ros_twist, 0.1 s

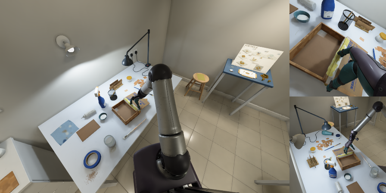R 568 115 85, -27 6 -96, 79 58 -19, 96, tips 15 -13 123, 24 105 124, 7 105 125, -10 40 66, -21 39 59. Base. Camera 18 137 849, 64 -14 -76, -21 -98 0

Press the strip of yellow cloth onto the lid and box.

twist: {linear: {x: -0.003, y: 0.000, z: 0.004}, angular: {x: 0.00, y: 0.00, z: 0.00}}
gripper: {position: 0.096}
thumb: {thumb_x: 0.000, thumb_y: 0.000, thumb_z: 0.000}
index: {index_x: 0.000, index_y: 0.000, index_z: 0.000}
middle: {middle_x: 0.000, middle_y: 0.000, middle_z: 0.000}
ring: {ring_x: 0.000, ring_y: 0.000, ring_z: 0.000}
little: {little_x: 0.000, little_y: 0.000, little_z: 0.000}
cmd_vel: {linear: {x: 0.000, y: 0.000}, angular: {z: 0.00}}
